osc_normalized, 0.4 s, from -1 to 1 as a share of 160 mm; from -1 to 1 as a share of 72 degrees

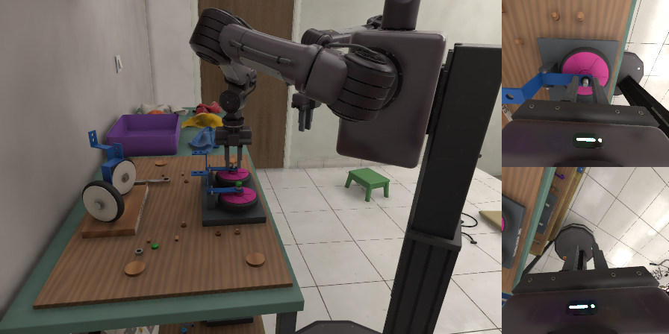R 335 -261 184, 0 0 -100, -29 -96 0, 26. L 477 -13 99, 0 0 -100, -83 -56 0, 26. Base. Camera -51 848 531, 43 -81 -40, -88 -48 2

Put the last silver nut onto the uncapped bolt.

[0.000, 0.000, 0.000, 0.000, 0.000, 0.000, 0.53, 0.022, 0.047, 0.204, 0.001, 0.002, 0.042, 0.53, 0.000, 0.000, 0.000]
